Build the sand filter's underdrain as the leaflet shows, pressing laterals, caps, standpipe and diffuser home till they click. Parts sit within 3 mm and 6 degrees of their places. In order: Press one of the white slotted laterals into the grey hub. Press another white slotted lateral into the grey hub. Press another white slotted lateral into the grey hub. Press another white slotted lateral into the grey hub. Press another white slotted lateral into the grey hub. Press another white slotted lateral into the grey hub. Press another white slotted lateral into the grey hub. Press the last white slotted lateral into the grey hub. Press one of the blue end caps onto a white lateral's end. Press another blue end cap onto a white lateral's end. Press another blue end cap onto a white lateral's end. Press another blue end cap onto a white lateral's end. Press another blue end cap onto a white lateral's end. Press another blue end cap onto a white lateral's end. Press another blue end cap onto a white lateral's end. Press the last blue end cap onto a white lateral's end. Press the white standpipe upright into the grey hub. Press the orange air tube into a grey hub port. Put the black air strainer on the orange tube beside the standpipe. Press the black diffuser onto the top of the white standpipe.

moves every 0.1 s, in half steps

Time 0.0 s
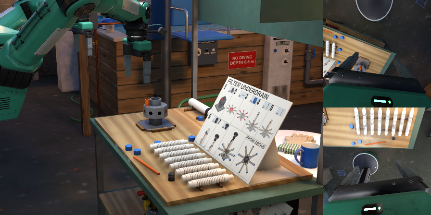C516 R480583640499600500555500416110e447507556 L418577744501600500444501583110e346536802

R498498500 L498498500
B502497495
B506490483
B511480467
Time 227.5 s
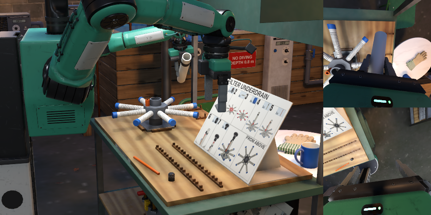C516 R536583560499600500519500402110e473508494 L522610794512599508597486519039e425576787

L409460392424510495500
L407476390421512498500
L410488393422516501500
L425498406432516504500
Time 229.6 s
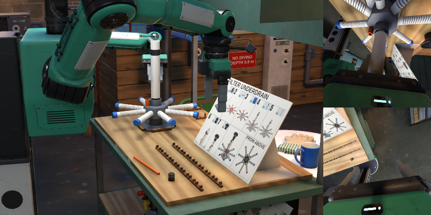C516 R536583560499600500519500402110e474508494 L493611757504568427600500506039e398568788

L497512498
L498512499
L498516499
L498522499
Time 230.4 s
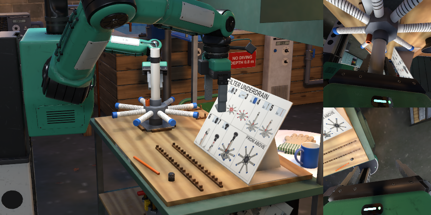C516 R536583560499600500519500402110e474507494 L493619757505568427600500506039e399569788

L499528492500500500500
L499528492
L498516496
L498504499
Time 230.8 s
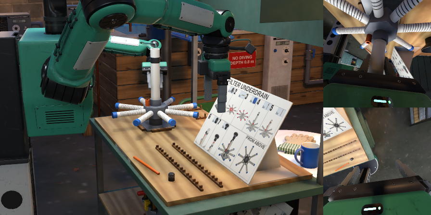C516 R536583559499600500519500402110e474507494 L493619757506568427600499507039e399569788

L497498500
L497494500
L497492500
hold
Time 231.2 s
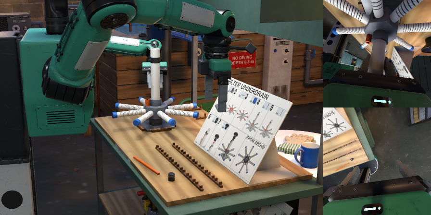C516 R536583560499600500519500402110e474508494 L493619757505568427600499507039e398568788

hold
L498498499
L498504499502500501517
hold
hold
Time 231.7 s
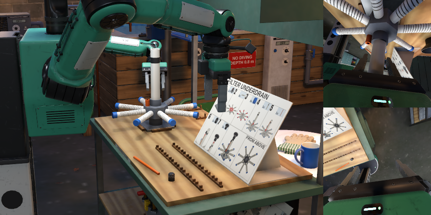C516 R536583560499600500519500402110e474508494 L493619757505568427600499507056e398569788

L500500497
L497498498
L496492502
L496486512
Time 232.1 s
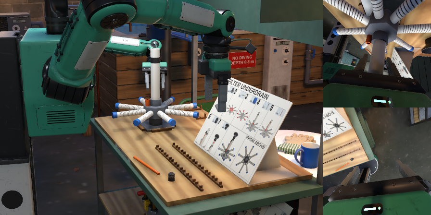C516 R536583560499600500519500402110e474508494 L493619758505568427600500507056e398568788

L496474525
L497464538
L504462551
L511468558
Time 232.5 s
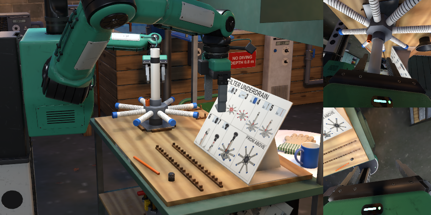C516 R536583560499600500519500402110e474508494 L494612768505568427600500507056e399569788

L520480557
L523492550
L519498534
L511498518
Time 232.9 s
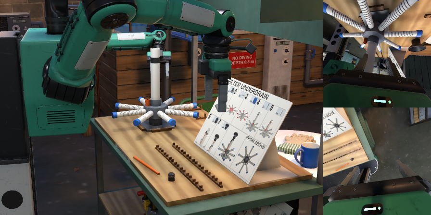C516 R536583560499600500519500402110e474508494 L498610777505568427600500507056e406573788

L504498508
hold
L498498496500500500500
hold
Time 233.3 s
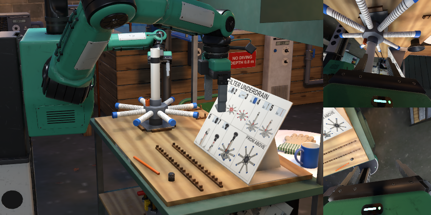C516 R536583560499600500519500402110e473508494 L498610778505568427600500507056e407574788

hold
hold
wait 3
B499499504
B494494516
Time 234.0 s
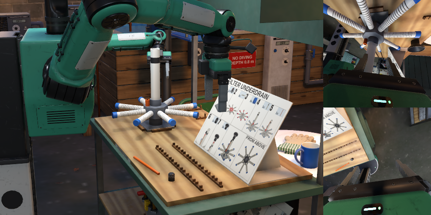C516 R537583561499600500520500402110e474508494 L497611779506568427600500507056e407574788

B487488533
B481482548
L492492494 B478477558
B476475564
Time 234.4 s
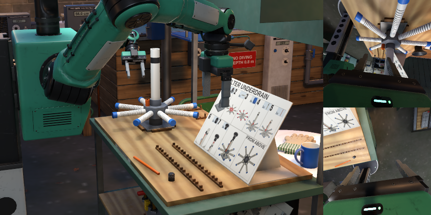C516 R537583571500600500534500406110e485508495 L466610780517568429597500522056e379574778

B475475566
L504500499 B477477562
B480480553
B485485539
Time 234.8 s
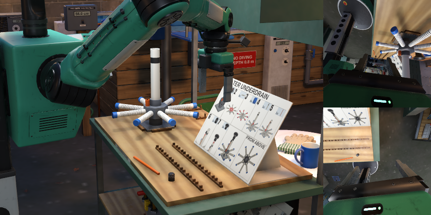C516 R538583583499600500550500413110e500507500 L432610777529568432592500539056e345574759

B492492521
hold
hold
hold
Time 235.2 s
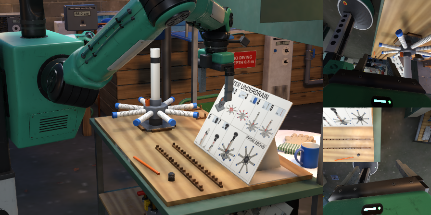C516 R539583585499600500552500415110e503507502 L428611776530568433591500541056e339574754

hold
hold
hold
hold
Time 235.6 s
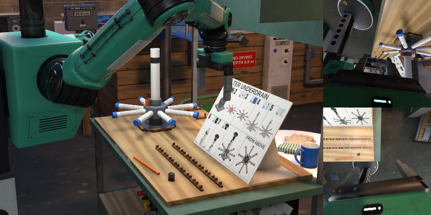C516 R538583584499600500552500415110e502508501 L427610776530568433591500541056e338574754

hold
hold
hold
L500502488503504501472
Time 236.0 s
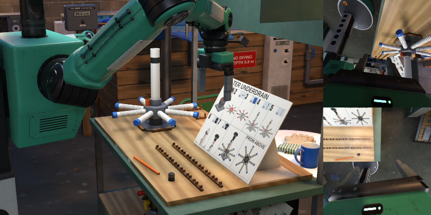C516 R538583585499600500552500415110e502508501 L428610776530568433591500541056e339574754

L505508478507510500500
L513518461514520500500
L516528444522530500500
L525538424527542497500
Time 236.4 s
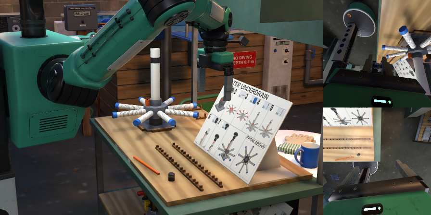C516 R538583585499600500552500415110e502508501 L431616767518576438597496523028e339575754

L531546411533552493500
L535548403536558489500
L539548401535562484500
L544546398533564481500
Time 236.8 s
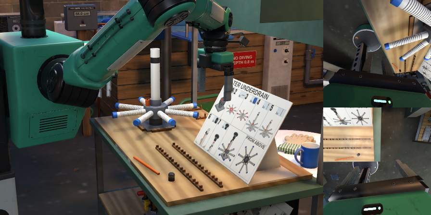C516 R538583585499600500552500415110e502508501 L439627746502590456596487477028e345579756

L545544397529566479500
L548540398526568478500
L551536398525570477500
L554532396521570474500e577544505
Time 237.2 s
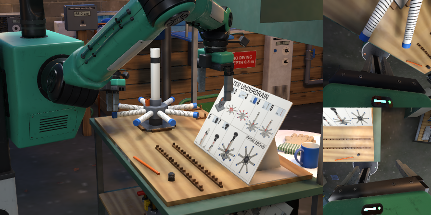C516 R538583585499600500552500415110e502508501 L448635727499596473574482435028e357588758

L556528395520572473500
L558526394518572472500
L558524394515570471500
L557524397513570468500
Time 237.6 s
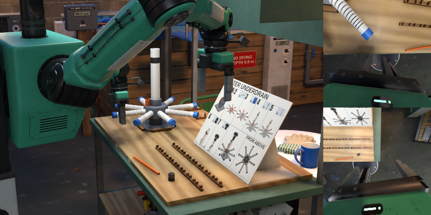C516 R538583584499600500552500415110e502508501 L463642701510598486518484403028e376599757

L556524395509570466500
L551522395504568466500
L546520399501568464500
L541520402495568463500e536532479
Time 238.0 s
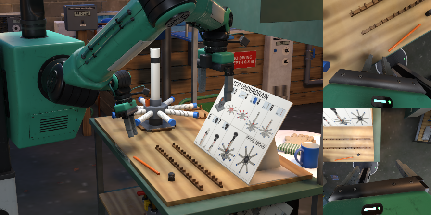C516 R538583584499600500552500415110e502508501 L474646679526594479464490407028e390609752

L538520404492566462500e527530480
L533518407489562464500e520530480
L526516414484558468500e514528481
L518514429483548473500
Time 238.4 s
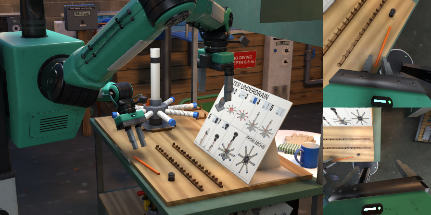C516 R538583584499600500552500415110e502507501 L481650659535584457425497434028e395615747

L512510445484536479500
L508504464487524487500
L503504479491516494500
L499502491495508496500
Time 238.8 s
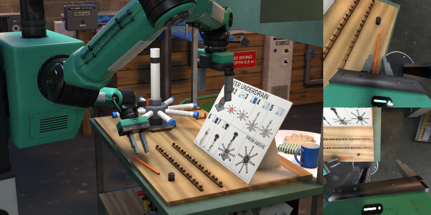C516 R538583584499600500552500415110e502508501 L483652652533577446415500447028e397618745

hold
L497498499
hold
hold
L502504496
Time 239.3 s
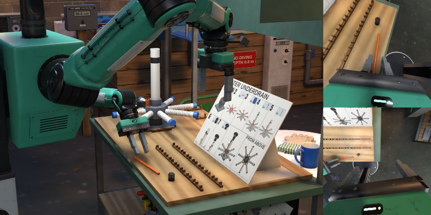C516 R538583584499600500552500415110e502508501 L483652652533577445415500448028e397618745

L503512491
L509524480
L513534475
L516536473
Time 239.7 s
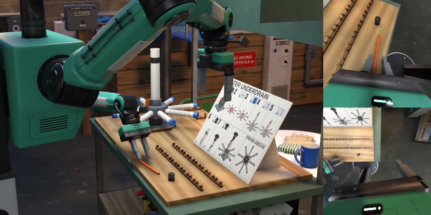C516 R538583584499600500552500415110e502508501 L485657648533576445415500448028e399622742

L513534475
L509526480
L506516487
L502518489501500502472
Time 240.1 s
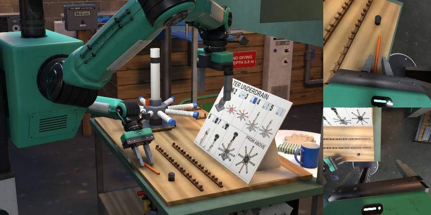C516 R538583585499600500552500415110e503508501 L487661645534576445415501448028e402625739

hold
hold
hold
hold
hold
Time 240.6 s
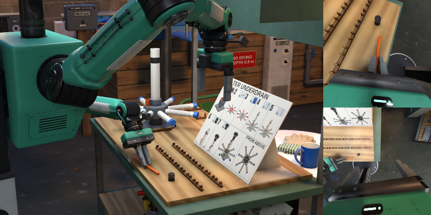C516 R538583584499600500552500415110e503508501 L487661645534577445415500448009e402625739

L502508492
L503494493
L502466499501502502500
L498438511504508502500
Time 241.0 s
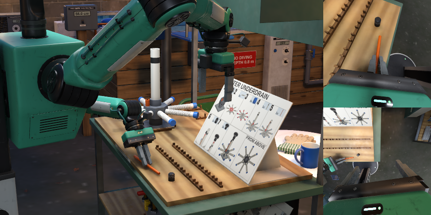C516 R539583584499600500552500415110e502508501 L488660644533577445415500448009e404624739

L490426535513520506500
L486422559521530510500
L484416579528540513500
L483410592535548513500
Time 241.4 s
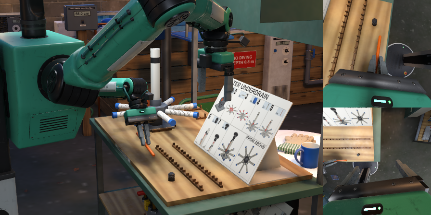C516 R538583584499600500552500415110e502508501 L486644653520584450407500463009e411609746

L484406601541552512500
L484408608543552508500
L487414616543554501500
L491422622546556494500
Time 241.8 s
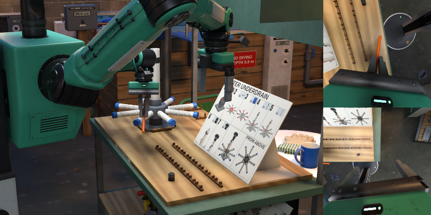C516 R538583584499600500552500415110e502508501 L483623678500598478400501505009e416588751

L496434626548558486500
L499446631546558480500
L501458635546560475500e429452529
L501468638545560471500e404466531
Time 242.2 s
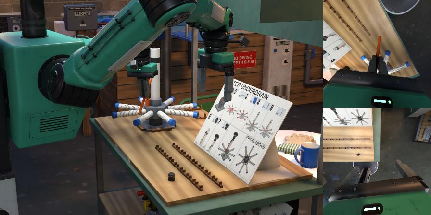C516 R538583584499600500552500415110e502507501 L484611705512599510412506548009e406575757

L500476636543558467500e381482529
L496480634541556464500e364494521
L494482630539554461500e352498510
L492486624534550461500
